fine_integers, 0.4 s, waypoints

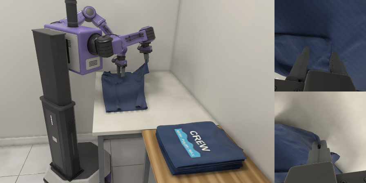R 633 -168 167, 13 -12 -98, 19 -97 15, 4. L 434 -54 71, 0 0 -100, -19 -98 0, 43. Base. Camera -703 -1012 638, 74 51 -44, 59 -81 6
63309,-16831,16673,29855,2933,1711,350,43403,-5382,7052,-31251,2992,36,4303,0,0,0

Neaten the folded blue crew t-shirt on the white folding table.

63315,-16820,16656,29850,2950,1706,127,43930,-6158,5236,-31036,-4679,70,4354,0,0,2
